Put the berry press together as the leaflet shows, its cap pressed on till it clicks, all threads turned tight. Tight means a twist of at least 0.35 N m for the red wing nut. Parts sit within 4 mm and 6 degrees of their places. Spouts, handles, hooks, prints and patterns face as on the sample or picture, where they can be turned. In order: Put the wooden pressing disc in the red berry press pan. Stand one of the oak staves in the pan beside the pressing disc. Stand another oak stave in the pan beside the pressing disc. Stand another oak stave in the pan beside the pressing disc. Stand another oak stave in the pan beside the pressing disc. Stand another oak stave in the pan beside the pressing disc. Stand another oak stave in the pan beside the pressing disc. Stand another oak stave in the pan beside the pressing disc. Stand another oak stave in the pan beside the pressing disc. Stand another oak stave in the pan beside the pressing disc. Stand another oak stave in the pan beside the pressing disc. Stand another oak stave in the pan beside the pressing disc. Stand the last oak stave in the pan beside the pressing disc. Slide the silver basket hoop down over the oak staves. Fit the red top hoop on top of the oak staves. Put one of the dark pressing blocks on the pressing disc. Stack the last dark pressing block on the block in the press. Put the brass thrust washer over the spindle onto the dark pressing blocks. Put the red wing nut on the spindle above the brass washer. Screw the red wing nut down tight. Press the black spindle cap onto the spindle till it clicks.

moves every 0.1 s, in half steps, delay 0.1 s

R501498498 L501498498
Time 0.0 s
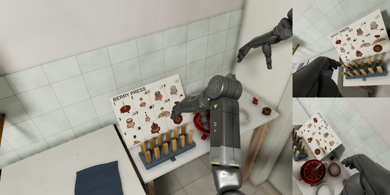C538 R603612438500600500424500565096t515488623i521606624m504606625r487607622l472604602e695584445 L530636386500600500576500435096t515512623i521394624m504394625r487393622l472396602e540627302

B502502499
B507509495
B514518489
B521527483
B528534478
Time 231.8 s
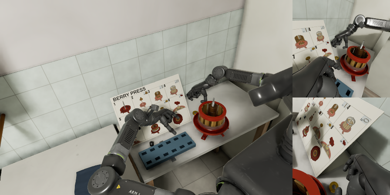C538 R556700480490596473408502540026t516518607i516575607m506544573r490540565l479539559e636645431 L519677421572567481474500403059t515503624i515403626m507456574r490460566l479461560e456647331

R497566503496472505500
R498544499499480504500
R500522500499490502500
R501508498
R501500498
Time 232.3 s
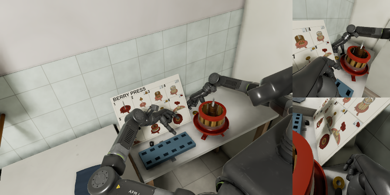C538 R556714480492594468403500523029t516516607i516577607m506543575r490540566l479539560e625651431 L519677421572567481474500403059t515503624i515403626m507456574r490460566l479461560e456647331

hold
hold
R501504498
R499512497502498501500
R500524496
R500528496t500502500i500497500
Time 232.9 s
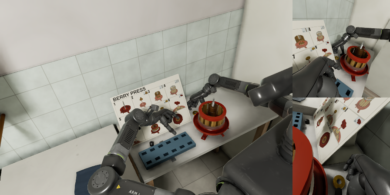C538 R556716480493595469402500522029t516516607i516577607m506543575r490540566l479539560e624653430 L519677421572567481474500403059t515503624i515403626m507456574r490460566l479461560e456647331

R501526496t501505500i501495500
R499518497
R500510496t501504500i501495500
Rt500503500i500495500
Ri500495500
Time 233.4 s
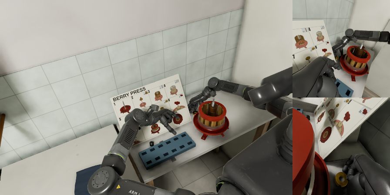C538 R556721480492595469402499522022t517521606i517571608m506543575r490540566l479539560e622654429 L519677420572567481474500403059t515503624i515403626m507456574r490460566l479461560e456647331

Rt500501500i499500500
R499502497t499500500i500499499m500500499l500500499
Rt499502500i500497499m500500497r500500497l500500497
Rl501500497
Rt500503499i501495499m500500497r500500497
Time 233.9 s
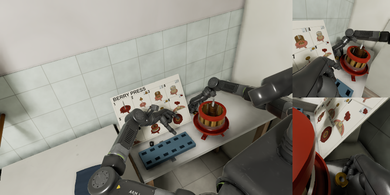C538 R556721480493595469402500522020t517522606i517569607m506543573r490540564l479539558e621654429 L519677420572567481474500403059t515503624i515403626m507456574r490460566l479461560e456647331

Rt500503499m500500497r500500497l501501497
Rm500500497
Rm501500497r500500497
Rm501500497r500501497l500500498
hold
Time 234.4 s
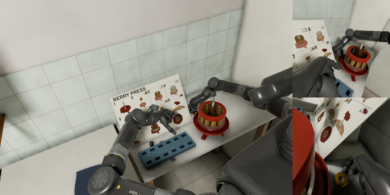C538 R556721480493595469402500522019t518523606i517569608m506544568r491540560l479540554e621654429 L519677421572567481474500403059t515503624i515403626m507456574r490460566l479461560e456647331

R500498496t499503499m500500497l500501499
R500490496
R501484496m500501498r499501499l500501499
R501476498t499501499i500496499m500501500
R501478498m500500501r500501501l500500501
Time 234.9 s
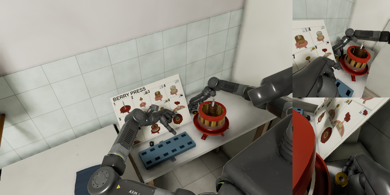C538 R556719480493595469402500522019t517523607i517569608m507544565r490542558l479541552e623654430 L518677421572567481474500403059t515503624i515403626m507456574r490460566l479461560e456647331

R499486497m500500502r500500502
Rm500500502l500499502
hold
R501496498
R501494498t500502499i501495498
R501484498m500500499r500500499l501501499
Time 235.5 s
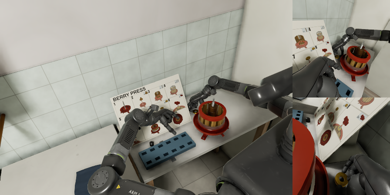C538 R556717480493595469402500522019t517523607i517569608m507544567r490542560l478540554e624653430 L519677421572567481474500403059t515503624i515403626m507456574r490460566l479461560e456647331

R500470496m500500498r500501498
R502446494500496500500l500501498e518474509
R504424491500490500500e521464512
R505404487500486500500e523458513
R505396481500484500500e522460510
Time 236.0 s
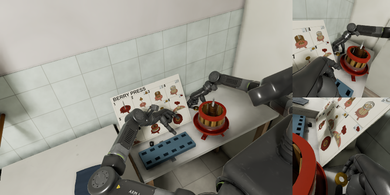C538 R556706479494595468402499518019t517523607i517569608m507544565r490542558l478541552e629647432 L519677421572567481474500403059t515503624i515403626m507456574r490460566l479461560e456647331

R505390481500482500500e515454510
R508392479498482499500
R509392476498480499500
R511394472500480500500
R515400461500480500500
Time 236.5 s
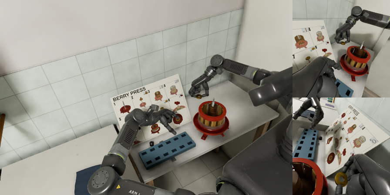C538 R558679474499595468400500502019t517523607i517569608m507544565r490542558l478541552e633636434 L519677421572567481474500403059t515503624i515403626m507456574r490460566l479461560e456647331

R522410448498478499500
R531432428498478499500e545476493
R538456416498480499500e561486485
R542480411500482500500e565496481
R536494422500484500500e555502480
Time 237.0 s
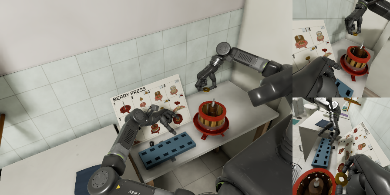C538 R566662459505595468401500484019t517523607i517569608m507544565r490542558l478541552e646631431 L519677421572567481474500403059t515503624i515403626m507456574r490460566l479461560e456647331

R523508445498490499500
R511512470498494499500
R502510490
hold
R499498497
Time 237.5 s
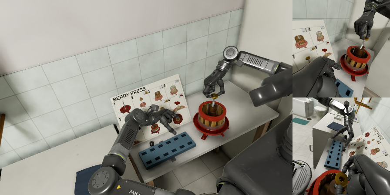C538 R570664449508595468403500477019t517523607i517569608m507544565r490542558l478541552e651632429 L519677421572567481474500403059t515503624i515403626m507456574r490460566l479461560e456647331

hold
hold
R500504496500500504500
R498512495502500507500
R500522496
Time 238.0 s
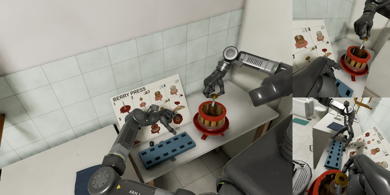C538 R570665449506595468403499477019t517523607i517569608m507544565r490542558l478541552e652633428 L519677421572567481474500403059t515503624i515403626m507456574r490460566l479461560e456647331

R500528496
R499534497
R499534497
R499534497
R499530497
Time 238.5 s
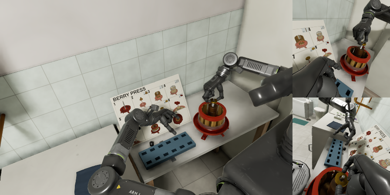C538 R570673449505595469403497477019t517523607i517569608m507544565r490542558l478541552e653636428 L519677421572567481474500403059t515503624i515403626m507456574r490460566l479461560e456647331

R499524497i500496499
R501516498t500501499i500497499m500500501r500499501l501499501
R501508496m500500502l501499502
Rr500499502
Rm500500502
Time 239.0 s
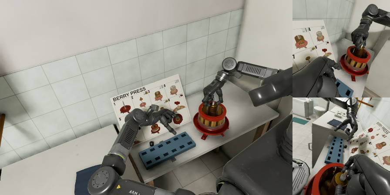C538 R570678449505595469403497477019t517523607i517569608m507544566r490542559l479540554e653638427 L519677421572567481474500403059t515503624i515403626m507456574r490460566l479461560e456647331

hold
hold
R499498497t501500500i500498501
Rt502497507i499505510m500500501r500500501
Rt501486516i497520517m500499503r500500502l500500501
Rt498475516i497531514m500499505r500500503l500499502
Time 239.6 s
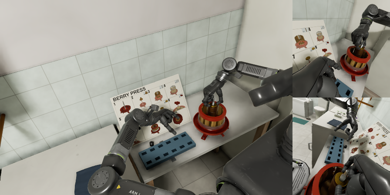C538 R570678449504595469403497478021t518521610i517569613m507544568r490541560l479540554e653637427 L519677421572567481474500403059t515503624i515403626m507456574r490460566l479461560e456647331

Rt497469511i500528506m499500505r500501503l500499504
Rt498475503r500500502l500499504
Rt499489499i501505499m500500502r500500502
Rt499495499i500503499
Rr500499501
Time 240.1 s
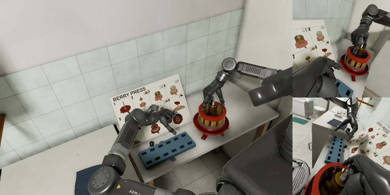C538 R570679449505595469403497477068t516490624i515603624m506543574r490541564l478539559e653638427 L519677421572567481474500403059t515503624i515403626m507456574r490460566l479461560e456647331

Rr500499501
R499486502i500501500
R500474506r500500501
R512466519503510497500
R529470532508520495500
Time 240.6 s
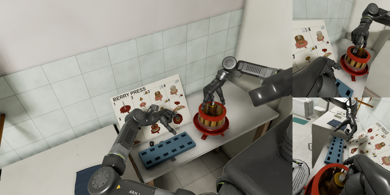C538 R570676450505595469403497478072t515488623i515606624m506543575r490540566l478539559e653636428 L519677421572567481474500403059t515503624i515403626m507456574r490460566l479461560e456647331

R548478544512530492500e534470489
R556488549513534488500
R562496551514536486500
R560498550513536488500
R560496550513538488500
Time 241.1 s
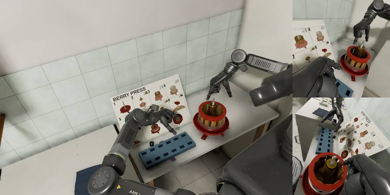C538 R583673463506597477400508505072t515488623i515606624m506543575r490541566l478539559e662631423 L519677421572567481474500403059t515503624i515403626m507456574r490460566l479461560e456647331

R561496548514538486500t500501501i500498501
R562496547514536486500t500507502i500493502
R560498544516536487500t500511501i500489501
R564498541516538487500t500512501i500488501
R565498537514538486500t500510500i500495500
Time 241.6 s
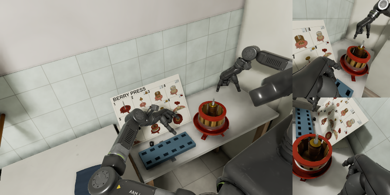C538 R599673476511598486409516538058t515497625i515596626m506543575r490541566l478539559e670628418 L519677421572567481474500403059t515503624i515403626m507456574r490460566l479461560e456647331

R567496532513536488500t500502500i500495500
R570496529514536486500t500503500i500497500
R573498521514536486500i500496500m500500499
R574500515514538486500t500499500i500499500m499500500
R571506510516538487500t501500500i500498500
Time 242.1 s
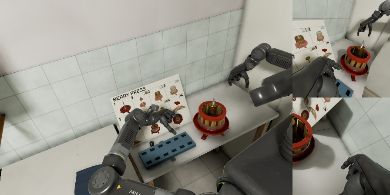C538 R617673484519598492428519567048t515503625i515589625m506543574r490541566l478539559e677625412 L519677421572567481474500403059t515503624i515403626m507456574r490460566l479461560e456647331

R566516507516536487500t500505500i500494500m500500499r500500499l501500499
R561528508514536486500t500502500i500501500m501500500r500499500l501500500
R554536510513538488500
R547544511513536488500r500500501l500500501
R546550513514538486500
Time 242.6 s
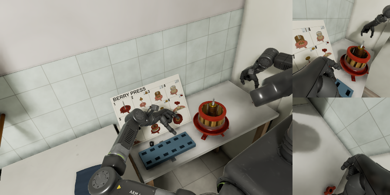C538 R633679487528596496456516589046t515505625i515589625m507543574r490540566l479539559e681624407 L519677421572567481474500403059t515503624i515403626m507456574r490460566l479461560e456647331

R542554514514536486500
R537560514514536486500
R537562514514536486500
R535564515513538488500
R533562515513536488500e473520526
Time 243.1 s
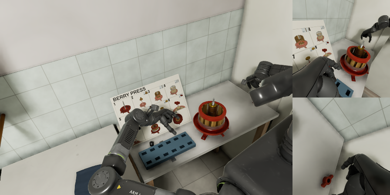C538 R644694491538592497488509599047t515504625i515590625m507543574r490540566l479539560e678628410 L519677421572567481474500403059t515503624i515403626m507456574r490460566l479461560e456647331

R529560513513534488500e471524526
R522542510512524492500
R514530503507516494500
R507512503503508497500
hold
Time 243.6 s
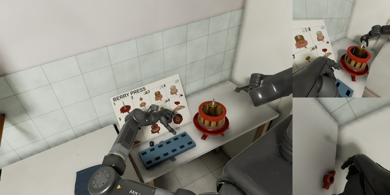C538 R651706494544590495511500599047t515504625i515590625m507543574r490540566l479539560e673633415 L519677421572567481474500403059t515503624i515403626m507456574r490460566l479461560e456647331

hold
hold
R499504497
R499512497
R501524498500502500500
R500528500t500501500i500497500
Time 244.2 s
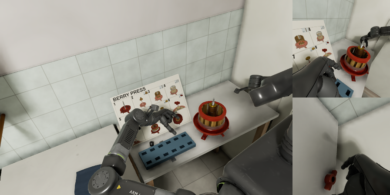C538 R651709494544590495512500599047t515504625i515590625m507543574r490540566l479539560e672634415 L519677421572567481474500403059t515503624i515403626m507456574r490460566l479461560e456647331

R500528500t500503500i500495500
R499518497
R499508497t500503500i500495500
R499500497t500503500i500495500
Ri500495500
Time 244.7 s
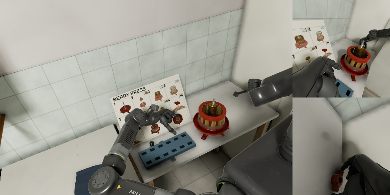C538 R651714495544590494512500599041t515508625i515583625m507543574r490540566l479539560e671636416 L519677421572567481474500403059t515503624i515403626m507456574r490460566l479461560e456647331

Rt500503500i500495500
Ri500495500
Rt500498500i499500500
Rt500503500i500495500r500500499l500500499
Rt500510499i501490499m500500497r500500497l500500498
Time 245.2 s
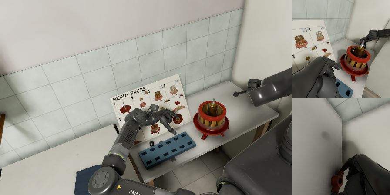C538 R651714495544590494512500599038t515508625i515579626m507543574r490540566l479539560e671636416 L519677421572567481474500403059t515503624i515403626m507456574r490460566l479461560e456647331

Rt501515499i502485498l501500497
Rm500500497r500500497
Rt500516498i501484497m500500497r500500497l501501497
Rm500500497
Rm500500497r500500497l500500498
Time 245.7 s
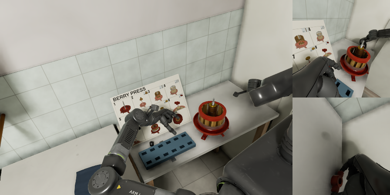C538 R651714495544590494512500599035t515510624i515577625m507543569r491540562l479540555e671636416 L519677421572567481474500403059t515503624i515403626m507456574r490460566l479461560e456647331

R501490498m500500497r499500497l500500498
R499478497
R493454495502496501500t501516499m500500497r500501497l500501498
R483430487502488501500
R475408482500480500500
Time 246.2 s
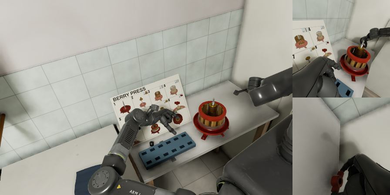C538 R649707494544590496509500600035t516510624i514577625m507543565r490541558l479540552e673633414 L519677421572567481474500403059t515503624i515403626m507456574r490460566l479461560e456647331

R466398477500472500500m500501498r499501499l500501499
R460392474500468500500
R459392472500466500500
R457394471500466500500m500501499r500501499l500501499
R454398470500466500500
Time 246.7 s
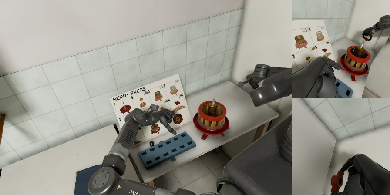C538 R640682489543590509482499598036t516510625i514577625m507545563r490542557l478542551e681625407 L519677421572567481474500403059t515503624i515403626m507456574r490460566l479461560e456647331

R445404464500464500500
R436412459500462500500
R428426454498462499500
R418436450499462502500
R411450447499462502500
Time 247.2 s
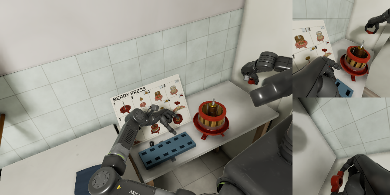C538 R623661479538590522451500587036t516510625i514577625m507545562r490542556l478542551e683622405 L519677421572567481474500403059t515503624i515403626m507456574r490460566l479461560e456647331

R408462444500462500500t499516499r500501500
R404474443500464500500
R404482443500466500500e475502531
R404490443500466500500
R402494442500466500500
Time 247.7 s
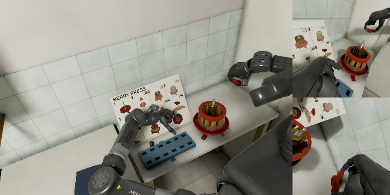C538 R599655466530590533426499568036t515510625i514577625m507545562r490543556l478542551e677623411 L519677421572567481474500403059t515503624i515403626m507456574r490460566l479461560e456647331

R401498439497466501500
R405498441499468502500
R408496444500468500500
R413496446500470500500
R433500458500476500500
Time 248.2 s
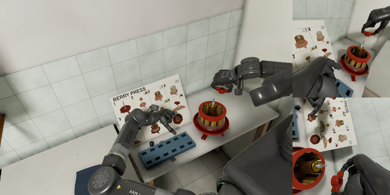C538 R575656452519590540410500544036t515510625i514577625m507545562r490543556l478542551e665626422 L519677421572567481474500403059t515503624i515403626m507456574r490460566l479461560e456647331

R459508474499486502500
R482510487
R496506494
R500500496
hold
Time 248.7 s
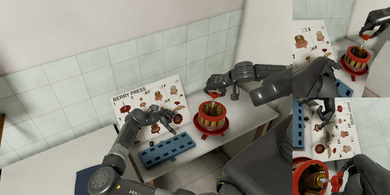C538 R570658449516590540408499539036t515510625i514577625m507545562r490543556l478542551e661628424 L519677421572567481474500403059t515503624i515403626m507456574r490460566l479461560e456647331

hold
R498506499501500498500
R498516499e500498500
R499526497
R501530498
R500530496
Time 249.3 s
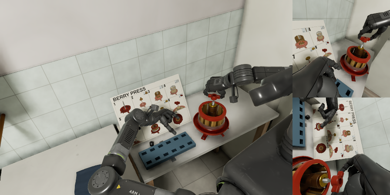C538 R569663449517590540408500538036t515510625i514577625m507545562r490543556l478542551e661629424 L519677421572567481474500403059t515503624i515403626m507456574r490460566l479461560e457647331

R501522498
R499512497
hold
hold
Rt501516498i502485498
hold
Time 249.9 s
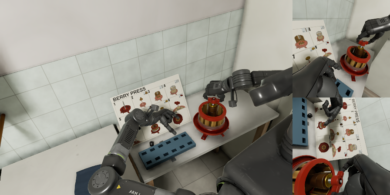C538 R569666449517590540408500539036t515510625i515577625m507545562r490543556l478542551e662630424 L519677421572567481474500403059t515503624i515403626m507456574r490460566l479461560e457647331

R499498497501508498500
R499498497501524498500
R496500499500536500500
R496500500500542500500
R497498501500542500500
R498498499500542500500
